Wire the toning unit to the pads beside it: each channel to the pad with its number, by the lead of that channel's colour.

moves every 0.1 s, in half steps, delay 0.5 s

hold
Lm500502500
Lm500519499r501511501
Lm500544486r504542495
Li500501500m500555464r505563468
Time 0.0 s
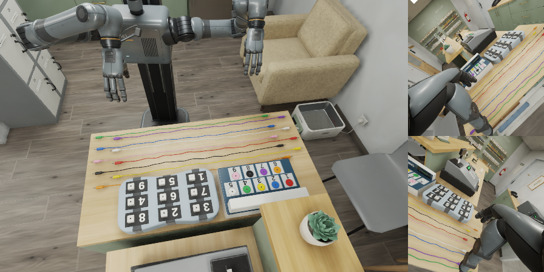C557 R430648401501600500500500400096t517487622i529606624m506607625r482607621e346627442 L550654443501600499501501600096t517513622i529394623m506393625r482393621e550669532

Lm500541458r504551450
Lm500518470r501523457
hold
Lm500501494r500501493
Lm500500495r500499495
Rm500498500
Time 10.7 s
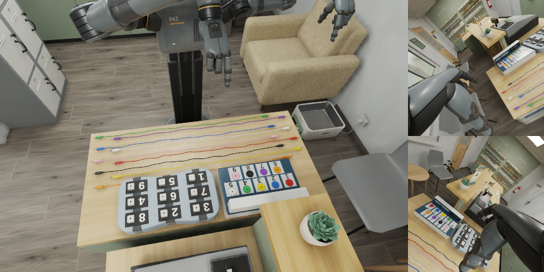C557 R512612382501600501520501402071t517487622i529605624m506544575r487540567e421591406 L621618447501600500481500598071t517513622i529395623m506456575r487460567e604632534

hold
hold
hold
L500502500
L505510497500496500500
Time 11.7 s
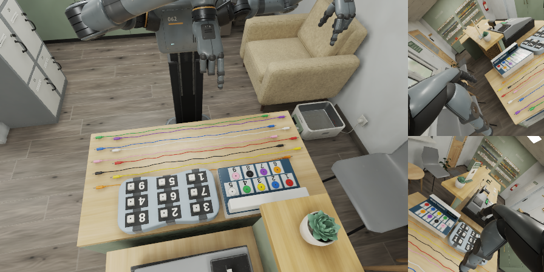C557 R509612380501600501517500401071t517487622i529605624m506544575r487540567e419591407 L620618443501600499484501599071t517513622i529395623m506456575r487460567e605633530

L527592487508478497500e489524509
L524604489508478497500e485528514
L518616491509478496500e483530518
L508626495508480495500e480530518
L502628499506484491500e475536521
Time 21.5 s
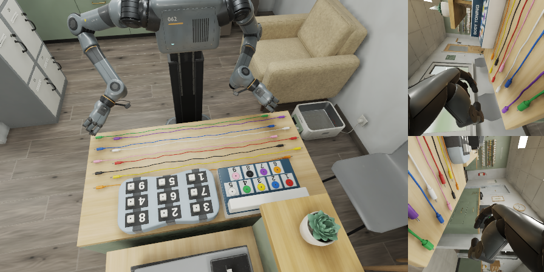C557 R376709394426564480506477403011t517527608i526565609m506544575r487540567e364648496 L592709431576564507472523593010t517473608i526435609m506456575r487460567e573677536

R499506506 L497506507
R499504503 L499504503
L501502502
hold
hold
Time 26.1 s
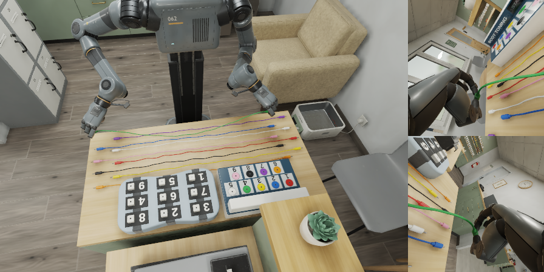C557 R383702383454587483480471406001t516534607i525557609m506545563r487542557e366654493 L584701413548588496450531581001t516467607i525444609m506455564r486458556e567687522

R557500408487520447500t504515493i499485490 L461500389471478543500t504485493i499515490e512484416
R557502408487522447500t504517492i499484489 L461502389469478544500t504483492i499516489e509480422
R555504409486522449500t505518491i499483488 L461504389471478543500t505483491i499517488e501480428
R557506408486520449500 L459504389472478545500e500476431
R556512411487518451500 L460508390472478542500e506472436
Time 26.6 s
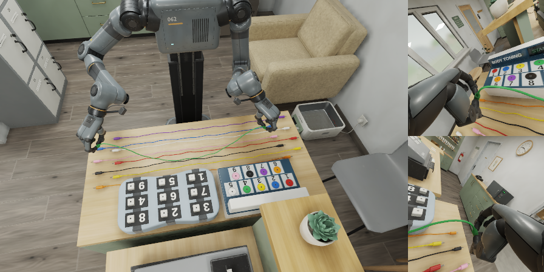C557 R399693358496597478449479416000t516534607i525556609m506545563r486543556e373668472 L572693382511597478423522560001t516467607i525444609m506455564r486458556e556695489

R551524421488516460500 L466520403477482534500e503474446
R545538437491512472500 L469536420483486525500e502478458
R535548455495508484500 L475548440488492515500e505482471
R527552473497504492500 L483554459493496507500e500488481
R519546485 L489548476
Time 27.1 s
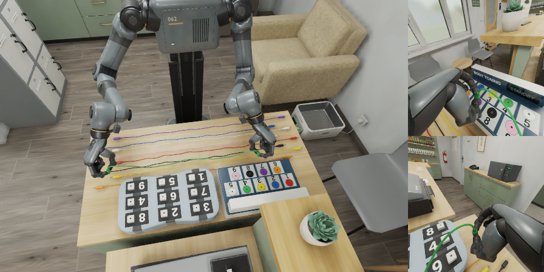C557 R417693332538585464429502430000t516534608i525557609m506545563r486543556e390679452 L559693350479585452408499538000t516466607i525444609m506455564r486458556e557690466

R512532492t504516492i499484489 L492536488
R505520497t503511495i499488492r500500499 L497522495t504484492i499516489m500500499r500499500
R502512499t503507497i499491494 L499512498t504489495i499512492r500499499
R500504500 L500506500t503493497i499509494
hold
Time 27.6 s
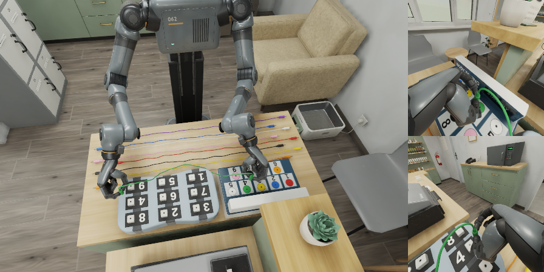C557 R429704317551575457425513435000t516534608i525557609m506545563r486543556e403682442 L551704331470575441406486530000t516466607i525444609m506455564r486458556e557684455

R500500500r500500501 L500502500498500501500
Lr500500501
hold
hold
hold
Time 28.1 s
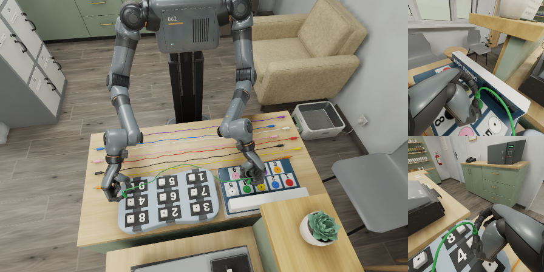C557 R430708316550575456425513435001t517534608i525556609m506545563r486543556e406683441 L550708330470575440406487530001t517467608i525444609m506455563r486457556e555683454

hold
R498500501
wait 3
R503504498499502498500 L509506496
R508508495 L515514493
R513512491 L508518490502500499500e507492493
R515514490 L500516488e508490487
R510512493 L496510491e510490489
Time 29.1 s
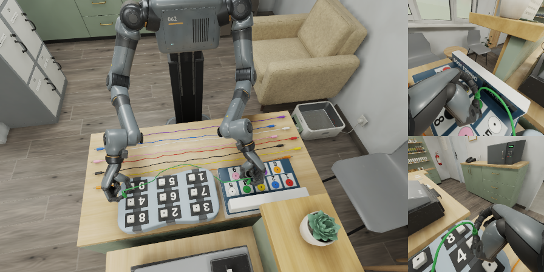C557 R430708316550575456425513435001t517534608i525556609m506545563r486543557e406683441 L550709329470574440406486531001t517467608i525444609m506455563r486457556e555684454

R505508497 L494508494e508494495
R502506499 L497506499e505496497
R500508500 L500506500
R500508500 L500508500
R501508502 L500508500
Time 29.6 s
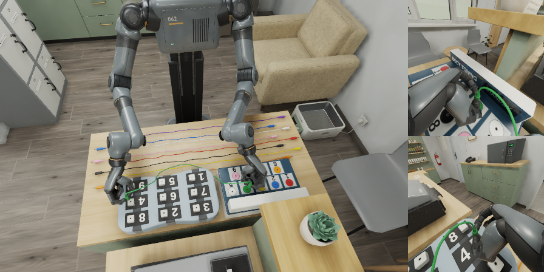C557 R432711314550574456424513436001t517534608i525556609m506545563r486543557e408684440 L552712327470575440406487531001t517467608i525444609m506455563r486457556e557682452

R501506502 L500506500
R500504500 L501506502
Lt502491497i499509494
Lt502492497
hold
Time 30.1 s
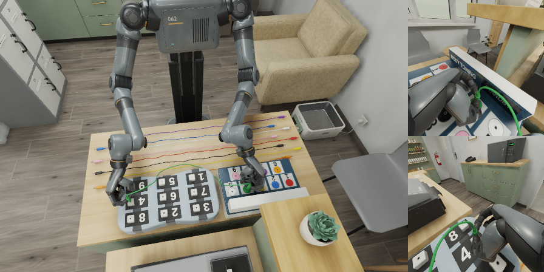C557 R433713314550574456424513436001t517534608i525556609m506545563r486543557e409684440 L551714327470575440406487531001t517467608i525444609m506455563r486457556e558681451

Lt502490496i499510494
R500502500 L500502500t502487494i499513491
R502506499 L500506500i499512492
R502510499 L500510500502500499500t501490496i499510494
R502510499503500501500t502511496i499489493 L502512499508500495500t502488495i499512493
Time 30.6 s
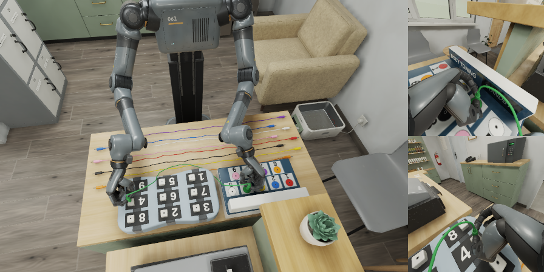C557 R433714314550574455424513436001t517533608i525556609m506545563r486543557e409684440 L551715327470575440406487531001t518467608i525444609m506455563r486457556e557681451

R502512499505500504500t503513495i499487492 L502514499515500490500t502486494i499513491
R502510499508500509500t503515493i499486490 L501512497517500489500t503484493i499515490
R502508499511500514500t504516492i499484489 L501512497520500490500t503482491i499516489
R502506499513500516500t504518491i499483487 L501508497523500487500t504480490i499517488
R502504499511500514500t504519490i499482486 L503504501525500486500e494474468
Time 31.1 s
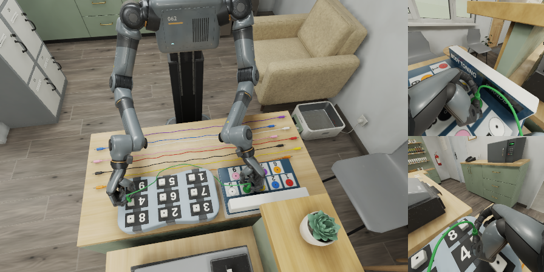C557 R433714314550574455424513436001t517533608i525556609m506545563r486543557e409684440 L551716327471575441406487530001t517467608i525444608m506455563r486457556e557681451

R500504500507500510500 L503504501515500490500
hold
L504506502
hold
hold
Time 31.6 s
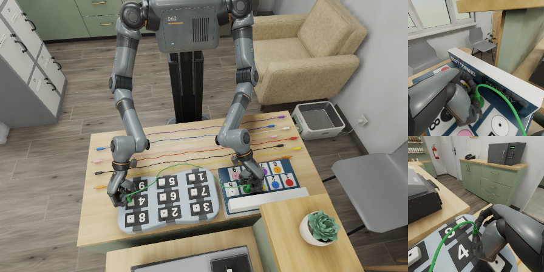C557 R433715314543582462423510437001t517533608i525556609m506545563r486543557e410682437 L551717327479587455405492529001t517467608i525444608m506455563r486457556e554677445

R500512500501500497500 L504512502497498502500
R500518500499500496500t504522488i498479484 L504518502493498504500t504477487i498520486
R498522501498500497500t504523487i498479483 L506522501t504476486i498520485
R500526500 L503526498501500502500
R502530499t505523487 L502526496
